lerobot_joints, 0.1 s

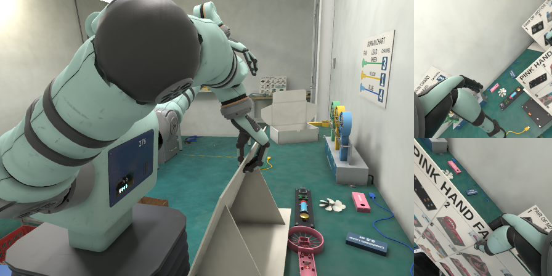R joints 128 41 -82 111 -108 100 -112, 373 31 274, -34 1 -94, 94 -2 -34, 0, tips 12 33 104, 17 44 104, 3 43 105. L joints 5 109 67 114 162 -133 93, 311 334 461, 0 0 -100, -100 0 0, 81, tips 13 10 103, 18 -89 104, 3 -90 105. Torso joints 207. Base. Camera 457 -483 485, -30 92 -27, 95 29 -7
{"right_j1.pos": 127.6, "right_j2.pos": 41.0, "right_j3.pos": -81.5, "right_j4.pos": 111.4, "right_j5.pos": -107.9, "right_j6.pos": 99.9, "right_j7.pos": -112.3, "right_grip.pos": 0, "right_thumb_x.pos": 11.6, "right_thumb_y.pos": 33.2, "right_thumb_z.pos": 104.4, "right_index_x.pos": 17.5, "right_index_y.pos": 44.1, "right_index_z.pos": 104.3, "right_middle_x.pos": 3.0, "right_middle_y.pos": 43.3, "right_middle_z.pos": 105.5, "left_j1.pos": 5.1, "left_j2.pos": 109.3, "left_j3.pos": 66.8, "left_j4.pos": 114.0, "left_j5.pos": 161.5, "left_j6.pos": -133.2, "left_j7.pos": 93.1, "left_grip.pos": 100, "left_thumb_x.pos": 12.7, "left_thumb_y.pos": 10.3, "left_thumb_z.pos": 103.3, "left_index_x.pos": 17.8, "left_index_y.pos": -89.0, "left_index_z.pos": 104.3, "left_middle_x.pos": 3.5, "left_middle_y.pos": -89.5, "left_middle_z.pos": 105.2, "t1.pos": 207.2, "forward.pos": 0.0, "left.pos": 0.0, "turn_left.pos": 0.0}

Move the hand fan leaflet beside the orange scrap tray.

{"right_j1.pos": 126.7, "right_j2.pos": 40.8, "right_j3.pos": -82.6, "right_j4.pos": 110.0, "right_j5.pos": -108.6, "right_j6.pos": 98.9, "right_j7.pos": -113.4, "right_grip.pos": 0, "right_thumb_x.pos": 11.6, "right_thumb_y.pos": 47.2, "right_thumb_z.pos": 99.4, "right_index_x.pos": 17.1, "right_index_y.pos": 36.8, "right_index_z.pos": 101.0, "right_middle_x.pos": 3.7, "right_middle_y.pos": 36.1, "right_middle_z.pos": 101.7, "left_j1.pos": 5.1, "left_j2.pos": 109.3, "left_j3.pos": 66.8, "left_j4.pos": 114.0, "left_j5.pos": 161.5, "left_j6.pos": -133.2, "left_j7.pos": 93.1, "left_grip.pos": 100, "left_thumb_x.pos": 12.7, "left_thumb_y.pos": 10.3, "left_thumb_z.pos": 103.3, "left_index_x.pos": 17.8, "left_index_y.pos": -89.0, "left_index_z.pos": 104.3, "left_middle_x.pos": 3.5, "left_middle_y.pos": -89.5, "left_middle_z.pos": 105.2, "t1.pos": 207.2, "forward.pos": 0.0, "left.pos": -0.2, "turn_left.pos": 0.0}
